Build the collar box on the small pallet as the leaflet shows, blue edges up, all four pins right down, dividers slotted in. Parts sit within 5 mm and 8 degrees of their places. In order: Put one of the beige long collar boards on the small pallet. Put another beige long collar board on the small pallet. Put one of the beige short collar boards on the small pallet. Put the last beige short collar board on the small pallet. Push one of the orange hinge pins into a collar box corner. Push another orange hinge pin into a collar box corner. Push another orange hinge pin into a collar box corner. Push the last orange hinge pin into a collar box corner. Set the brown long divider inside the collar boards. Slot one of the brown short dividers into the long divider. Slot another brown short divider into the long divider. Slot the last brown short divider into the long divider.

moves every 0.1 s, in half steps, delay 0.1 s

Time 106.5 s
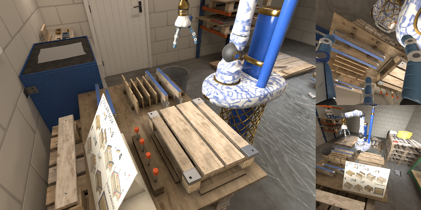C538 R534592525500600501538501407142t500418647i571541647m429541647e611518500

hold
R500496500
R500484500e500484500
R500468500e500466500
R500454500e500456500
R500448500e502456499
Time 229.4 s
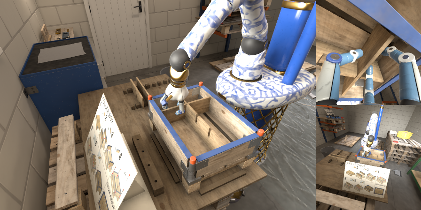C538 R513627404496598518461482590045t500478646i529520648m471519648e572514422

Ri500499499
hold
Ri501499500
hold
R500498500
R500482500
R500466500
R501464502
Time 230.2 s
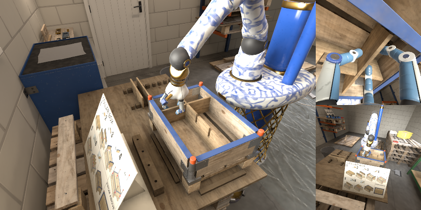C538 R513624404496598518461482590045t500477646i530517647m471518647e573514423

R497468505500496500500
R489468520500488500500
R482464538498478501500
R470464562498466499500
R458466582498454499500
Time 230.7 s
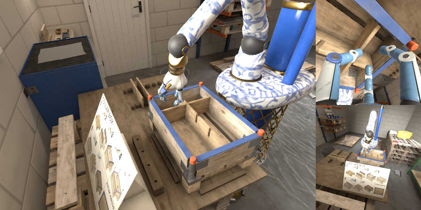C538 R509614412493599516447483583045t500477646i530517647m471517647e575508431

R450478597498444499500
R448492606498440499500
R447508608498438499500
R447522608498438499500
R447534608497438497500
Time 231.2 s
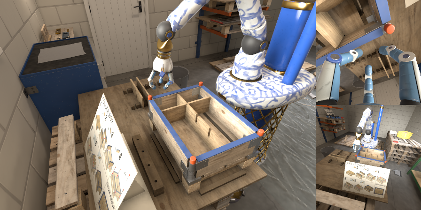C538 R496614438488599508411486544045t500477646i530517647m471517647e569506447

R446544606497438497500
R448554604498440499500
R449562601498442499500
R452566596499446498500
R454570590499448498500
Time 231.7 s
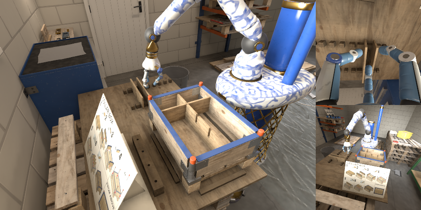C538 R484627463490600500401490498045t500477646i530517647m471517647e557514461

R461566577500454500500
R470558562500462500500
R479544543500474500500
R485530527500484500500
R493514512501492502500
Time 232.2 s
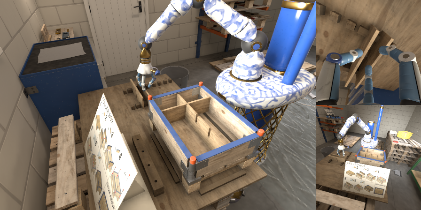C538 R476641480493600497407492465045t500477646i530517647m471517647e545528476

R497504505
hold
hold
R500510500
R502520501
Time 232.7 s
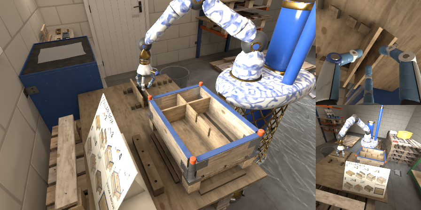C538 R475643481492600497408491463045t500477646i530517647m471517647e543530478

R501530502
R501534502
R500530500
R500522500
hold
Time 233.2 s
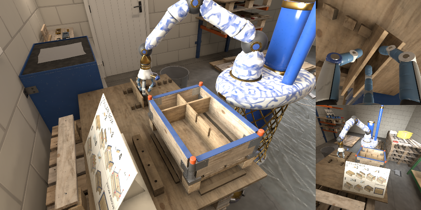C538 R475650481492600497408491463045t500477646i530517647m471517647e541534478

hold
R500500500
hold
Rt500508501i492495500m508495500
Rt500516498i491495501m509494501
Rt500517497i490495501m510494501
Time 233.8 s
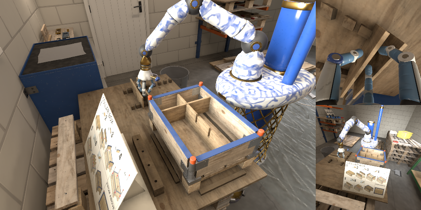C538 R475652481492600497408491463037t500481647i527515647m474516647e541535478

Rt500515496i489494500m511493500
Rt500513495i489494498m511493498
Rt500518492i488491497m513490496
Rt500521489i489489496m511489495
Rt500521489i492489497m508489496
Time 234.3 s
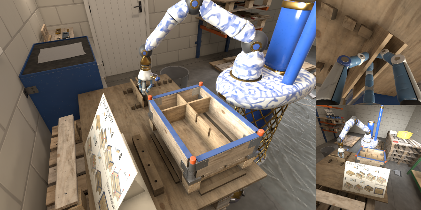C538 R475652481492600497408491463015t500494646i516514649m484514649e541535478

Ri493488496m506488496
Rt500519489i495488496
Ri495488497m505488497
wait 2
R500482500
R500462500
R501434498
R503414495500502500500
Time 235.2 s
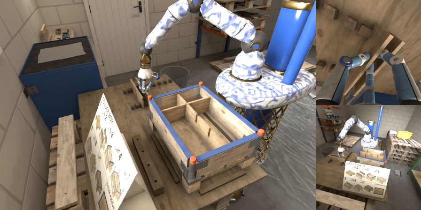C538 R475648481492600497408491463016t500496646i516514650m484515650e542532478

R510396483500508500500
R516388467500514500500
R523388448500522500500
R530396436500528500500
R537406425500534500500
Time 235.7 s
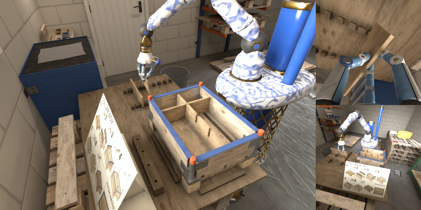C538 R479619473490599498404490475016t500496646i516515650m484515650e557514469

R541414416502538499500
R543424409502542499500
R546432404500544500500
R550442397500546500500
R552452394502548499500
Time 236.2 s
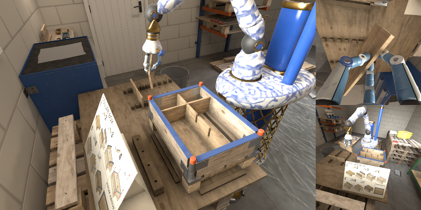C538 R490598450488599502401488511016t500496646i516515650m484515650e573503456

R551464392502550499500
R551474392502550499500
R553484392502548499500
R553492392502550499500
R551502392502550499500
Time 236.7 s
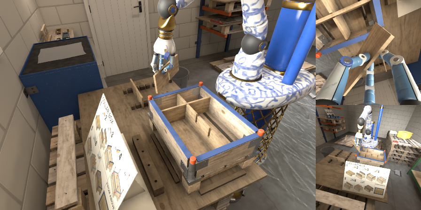C538 R504591422490599509416487552016t500496646i516515650m483515650e580501446

R551510392502550499500
R551518392502550499500
R550524397502548501500
R545526409502542501500
R537526423500536500500
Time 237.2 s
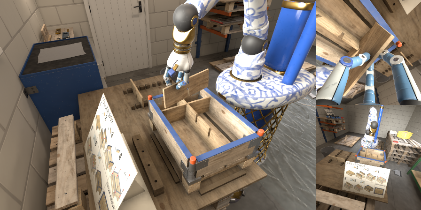C538 R517595394494599515447484583016t500496646i516515650m483515650e580506432

R527522447499526498500
R518516466500516500500
R510508483
hold
hold
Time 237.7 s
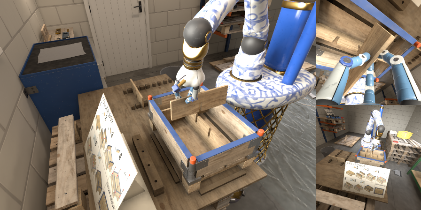C538 R522599383496599516462484591016t500496646i516515650m483515650e579508426

R499498502499500498500
hold
hold
R500500500502500501500
R499504498504500501500
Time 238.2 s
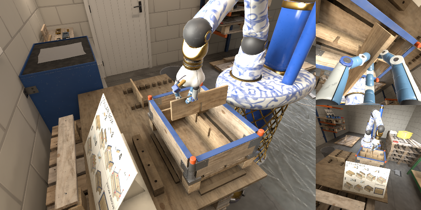C538 R522599383497599516462484591016t500496646i516515650m483515650e579509426

R499506496507500502500
R497506497507500504500
R499506498507500504500e494506493
R499506498507500502500
R498506499504500501500
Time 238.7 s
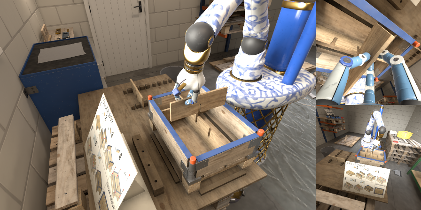C538 R522601383494598521463478590016t500496646i516515650m483515650e578510424

R499510498502500501500
R500516500
R501520502
R501522502
R500524500
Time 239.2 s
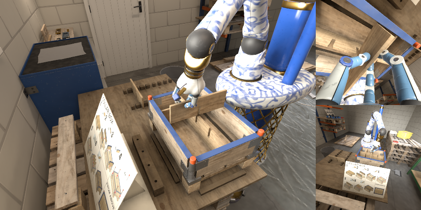C538 R521605383493597523463476590016t500496646i516515650m483515650e577512422

R500530500
R500538500
R500542500
R500542500
R501542502
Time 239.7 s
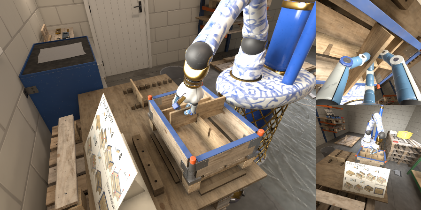C538 R521614383493597523463476590016t500496646i516515650m483515650e575514420

R501542502
R502538501
R500532500
R500524500
R500518500
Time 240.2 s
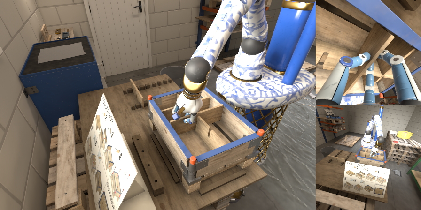C538 R521625383493597523463476590016t500496646i516515650m483515650e573518416

R500508500
hold
hold
Rt500502497i508504501m491505501
Rt500490498i511506500m489506500
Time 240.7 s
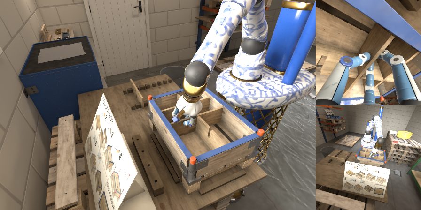C538 R521627383493597523463476590017t500496645i516516650m483516650e572519416

Ri510505499m490505499
Rt500489498i510505499m490505499
R500500500t500486502i506500499m496500499
Rt500490503i503497498m498497498
Rt500494503i501496498
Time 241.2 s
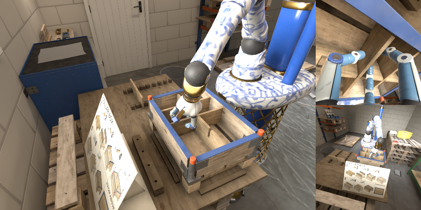C538 R521627383493597523463476590045t500479645i529520649m471520649e572519416

Rm500497498
Ri501499499
hold
hold
R500482500
R500466500
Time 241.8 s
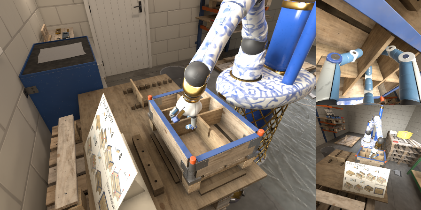C538 R521626383493597523463476590044t500478646i529518647m471517647e572519416

R500462500500498500500
R497466505500496500500
R488468518500492500500
R479466535498484499500
R466460557498474499500
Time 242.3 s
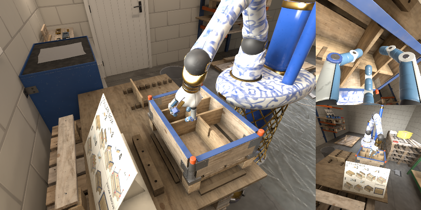C538 R519616386492597522457477587044t500478646i529518647m471517647e574514421

R454454575498464499500m499500500
R446460590498458499500
R440470600495454497500
R437482603495452497500
R435494603497450497500
